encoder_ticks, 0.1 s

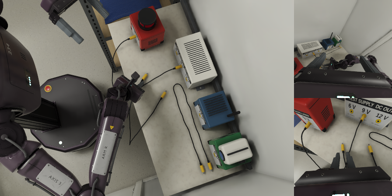R joints 67 56 -78 121 -52 -28 -77, 494 -95 58, 48 36 -80, 60 -80 0, 20. L joints 102 49 -46 130 -67 6 -26, 403 -9 458, 48 -77 -42, -67 -63 39, 110. Torso joints 676. Camera 456 -347 1082, 5 17 -98, 96 -28 0
2812,2691,1155,3429,1453,1732,1167,20,3208,2609,1521,3522,1283,2120,1750,110,676

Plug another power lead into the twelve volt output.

2811,2681,1154,3417,1455,1734,1162,20,3208,2609,1521,3522,1283,2120,1750,110,676
